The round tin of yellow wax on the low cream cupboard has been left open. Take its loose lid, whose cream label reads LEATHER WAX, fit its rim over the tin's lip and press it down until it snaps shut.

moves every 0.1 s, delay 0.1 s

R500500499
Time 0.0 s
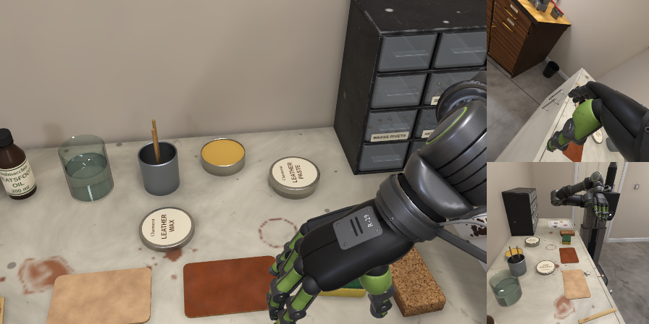C541 R520614325500600500401500489084t516498613i525600610m507602614r489602610l471598591e580600392

Rt500499500i500501500
Rt500496499i500506498m500503499r500502499
Rt500490497i500512494m500508496r500506497l499503498
Rt500487495i500513492m500510494r500509495l498507495
Rt500488494i500512492m500509493r500512492l498510493
Rt500493496i500505495m500509494r500508494l497511491
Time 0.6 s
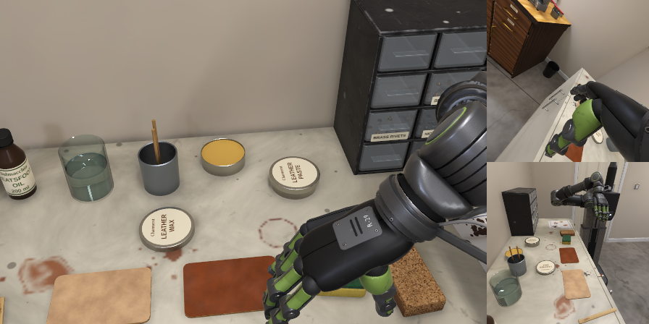C541 R520614325500600500401500489084t516490611i525610605m507609611r488607607l470599590e580600392

Rm500506496r500506495
Rr500504497
Rl500502498
R499500501
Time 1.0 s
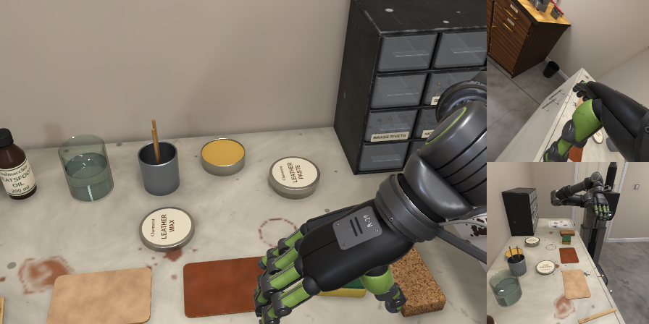C541 R520614325500600500401500490084t516483607i525615600m507617605r488616601l467610581e580600392

R496501505501501500500
R491504512501502500500
R485508519501503500500
R479512527502504499500
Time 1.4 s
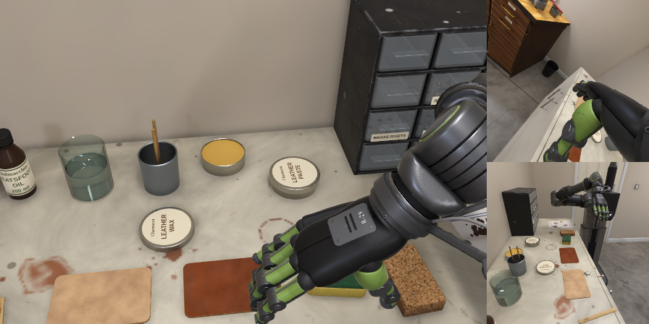C541 R518615328500600501400500491084t516483607i525615600m507617605r488617600l467610580e580602392

R474514534503505499500
R470515540503505500500
R468516542503506500500
R468517543504506500500
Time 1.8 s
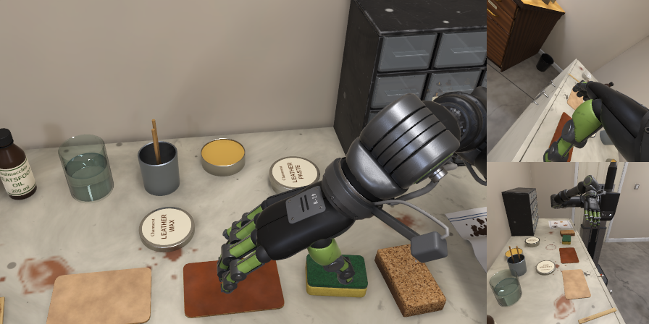C541 R508620341501600503400501497084t516483607i525615600m507617605r488617600l467611580e583607392

R468517543504506500500
R469516542504506500500
R468516542503506500500
R468516543503506501500
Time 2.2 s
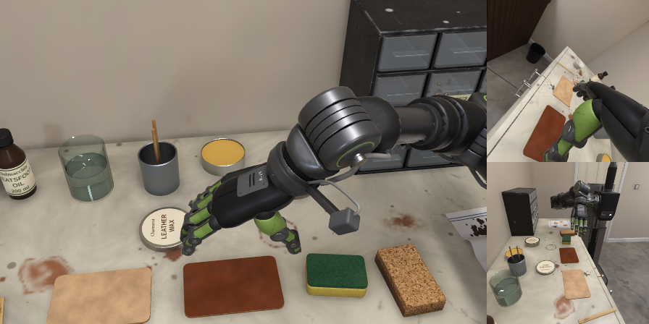C541 R497626357503600507400503504084t516483607i525615600m507617605r488617600l467611580e583608392

R467516543504506501500
R468516543504506500500
R468515542503506500500
R468515542503506501500
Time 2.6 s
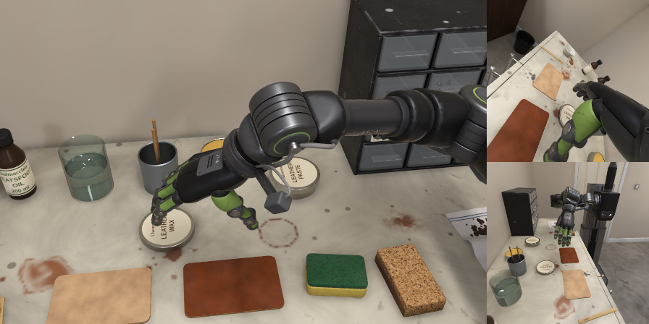C541 R483634377505599511401503513084t516483607i525615600m507617605r488617600l467611580e579604392

R469515541504506501500
R471513537504505501500
R476511531503504501500
R482507522502503501500
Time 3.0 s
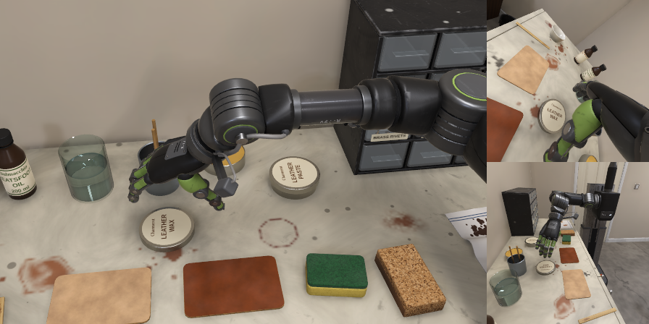C541 R471641394507599515402504521084t516483607i525615600m507617605r488617600l467611580e571597389

R488504514
R493501506501501501500
hold
R500498500
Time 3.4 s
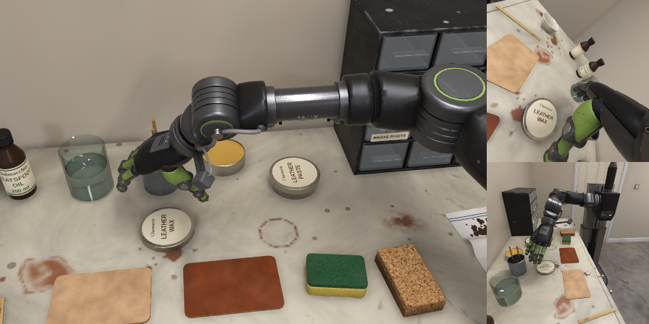C541 R466644401507598516403503524084t516483607i525615600m507617605r488617600l467611580e566594387

hold
hold
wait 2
R501498498
hold
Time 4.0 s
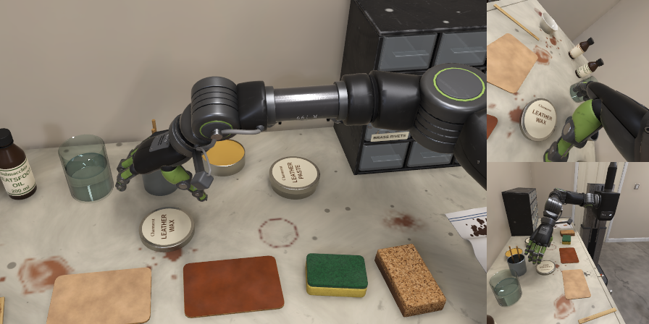C541 R465643402507598516403503524084t516483607i525615600m507617605r488617600l467611580e566594387

R501499498
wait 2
R501499499
R501500499
R501503498
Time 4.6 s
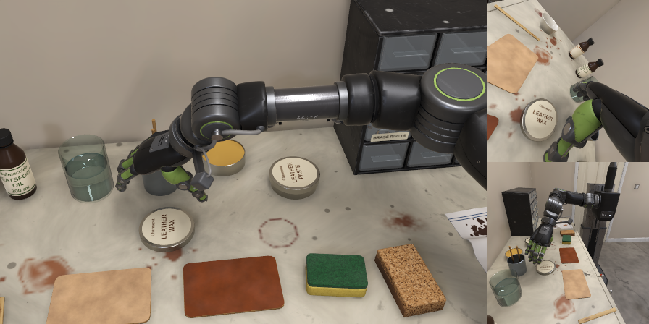C541 R466643401507598516403503524084t516483607i525615600m507617605r488617600l467611580e566594387

R501508498
R501517497
R501525496500501500500
R501530496
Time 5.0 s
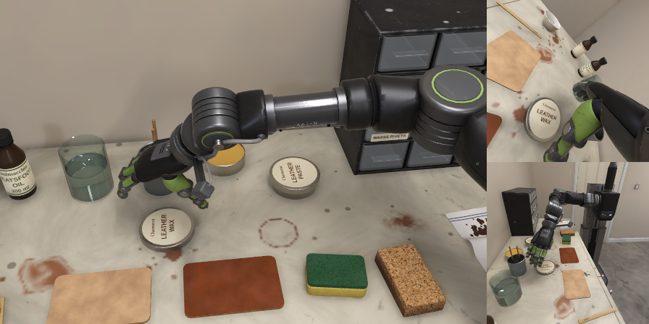C541 R466648401507598516403503525084t516483607i525615600m507617605r488617600l467611580e566595387

R500529497
R501524498
R501517498
R501512498
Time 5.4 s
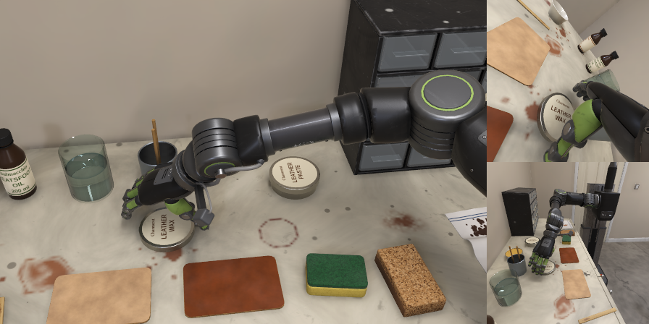C541 R466659400507598516403503525084t516483607i525615600m507617605r488617600l467611580e564596386

R501508499
hold
hold
hold
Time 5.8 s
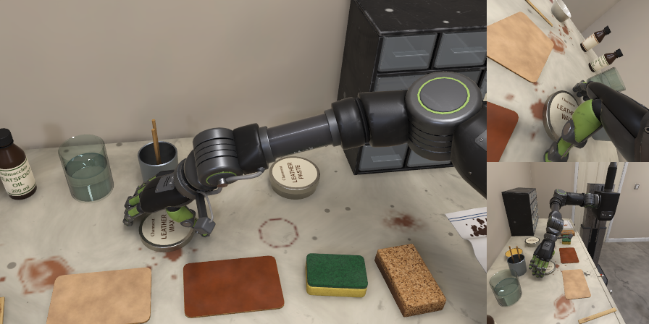C541 R466663400507598516403503525084t516483607i525615600m507617605r488617600l467611580e563597386

Rt501504503i501497503m500497503
Rm500495503
Rt501509504i502497502m500492503
Rt501511504i502497503m500492503
Rt502514504i501497502m500492502
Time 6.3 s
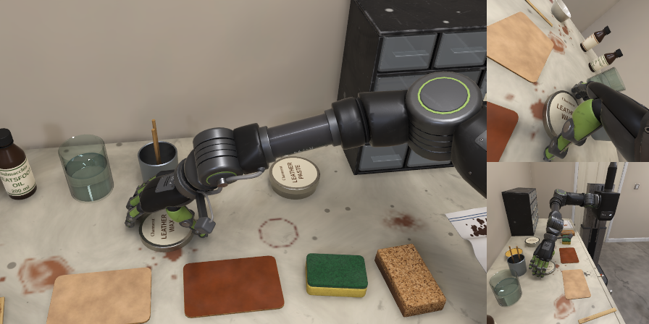C541 R466662400507598516403503525084t517489611i527612603m507611608r488617600l467611580e563597386

Rt501510503i500497502m500493502
Ri500497502m500493502
Rt500502501i500497502m501494502
Rt500499500i500497502m501493502
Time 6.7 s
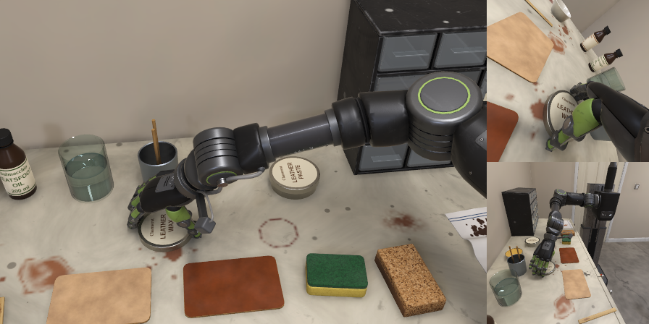C541 R466662400507598516403503525084t518497613i527609605m507605610r488617600l467611580e563597386

Rt500498499i500497502m501494501
Ri499497502
Rt500502500m500497500
Ri499495502m500498500
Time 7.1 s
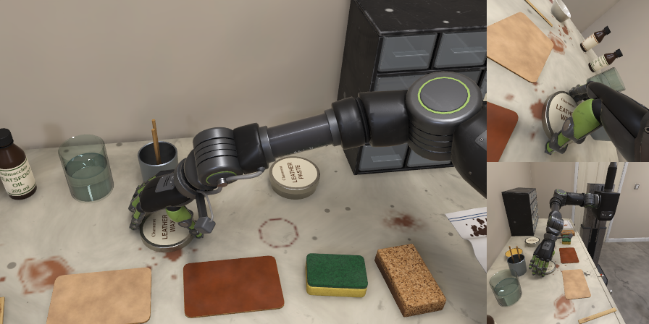C541 R466662400507598516403503525084t518494612i527605608m508601611r488617600l467611580e563597386

hold
hold
R500497499
R500493499m500497501
R500485499m500496501
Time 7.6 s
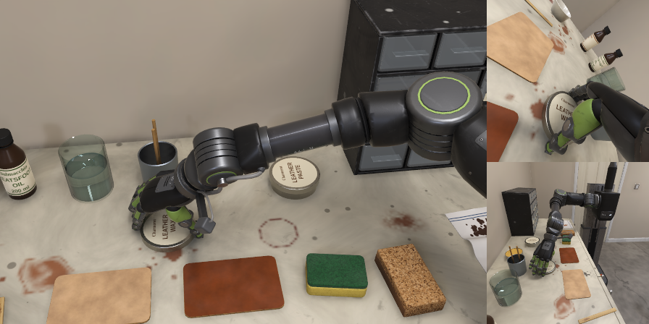C541 R466662400507598516403503525084t518494612i526602609m507601611r488617600l467611580e563597386

R501477499
R505468501500502500500
R511461504500506500500t500504501i500498501
R519463508499511501500
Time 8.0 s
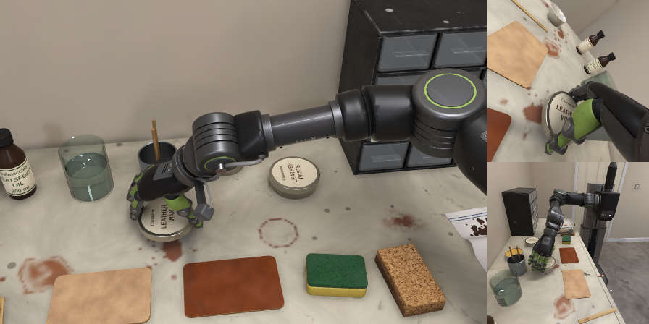C541 R466654400507598516403503526084t518493612i526602609m507600611r488617600l467611580e565596387

R526470512498516501500
R531479516498519500500
R533483517498520500500
R533486518498521500500
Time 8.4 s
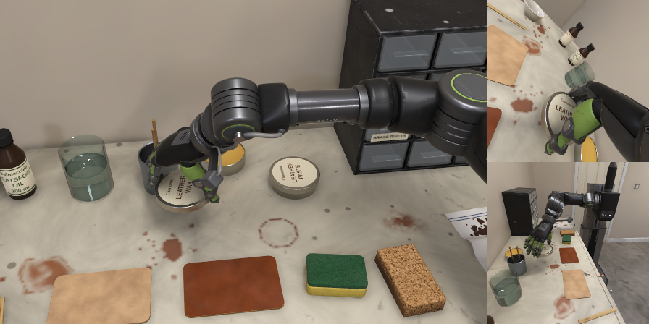C541 R475642405508599512410502544084t518493612i526601609m507600611r488617600l467611580e573599390

R531489519498521500500
R527493521498521500500
R523496523498520500500
R519500527498520500500
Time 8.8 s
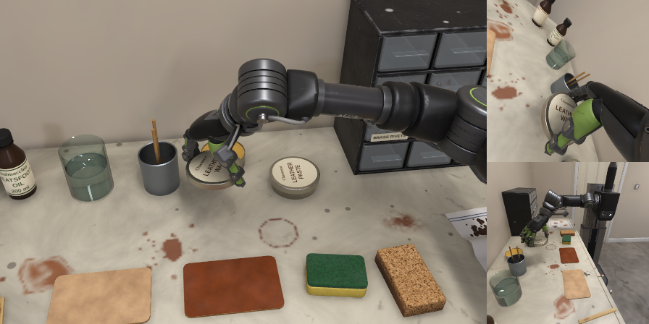C541 R488638412510599507426503568084t518493612i526601609m507600611r488617600l467611580e580606392

R515503529498521500500
R511507531498521500500
R508510534498521500500
R506513535498520500500
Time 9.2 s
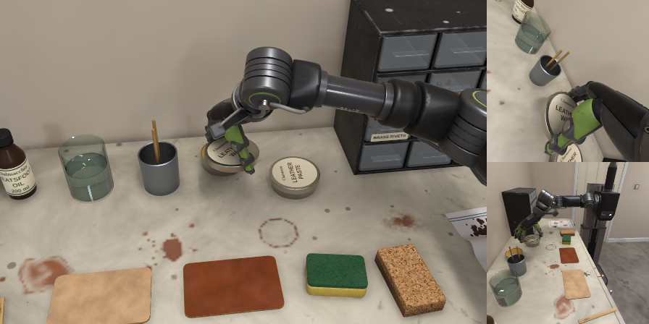C541 R494639424510599500449505586084t518493612i526601609m507600611r488617600l467611580e581606392

R504514535498520500500
R503513532499518501500
R503511528499516501500
R503508521500512501500
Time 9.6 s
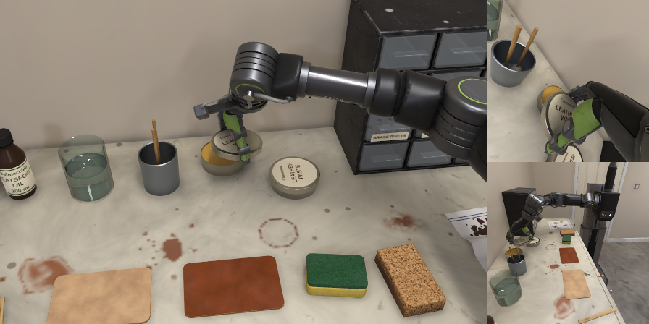C541 R496645438509599494474508596084t518493612i526601609m507600611r488617600l467611580e575600391

R502504514500508501500
R501502507500504501500
R501500502501502500500
hold
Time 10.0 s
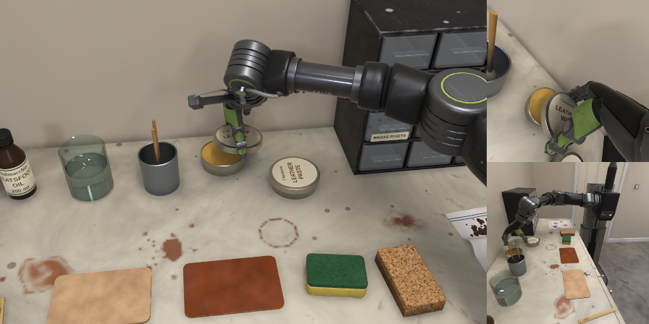C541 R497647444507599492486509599084t518493612i526601609m507600611r488617600l467611580e570597389

hold
hold
R497502501500500501500
R493505503500501503500
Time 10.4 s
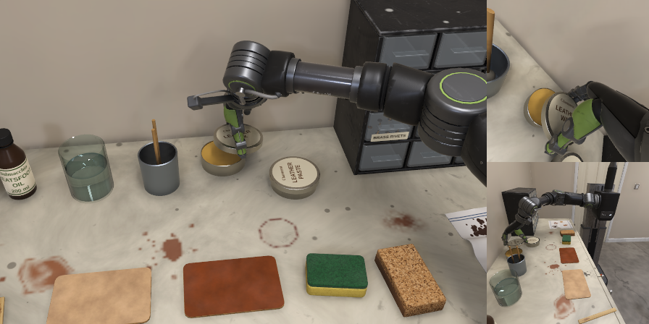C541 R497647445508599493487508599084t518493612i526601609m507600611r488617600l467611580e570597389

R488510505500502505500
R486514506501503506500
R489515504
R495513502
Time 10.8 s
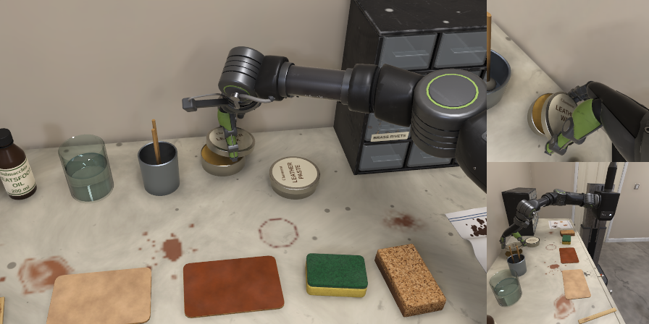C541 R492651447502600492489508599084t518493612i526601609m507600611r488617600l467611580e565597387

R497507499
R496503497
R494500495
R495500495501500499500
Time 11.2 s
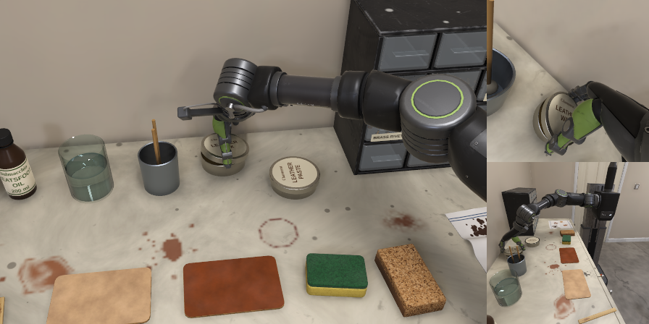C541 R490656447501600493489507599084t518493612i526601609m507600611r488617600l467611580e561597385

R496501496503500495500
R497502497504500492500
R497502497505500491500
R498503497505500492500
